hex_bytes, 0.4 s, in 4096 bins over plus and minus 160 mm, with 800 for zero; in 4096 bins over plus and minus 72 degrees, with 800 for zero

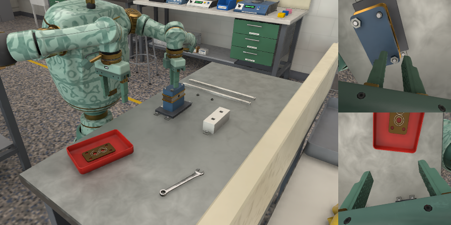R -180 417 808, 0 100 0, -83 0 56, 74. L 21 484 1048, 0 100 0, 40 0 -92, 25. Base. Camera 629, 0 51 86, 100 0 0

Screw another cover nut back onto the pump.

80080080080080080053EAC97BD7DE8018012F0BFD800800800
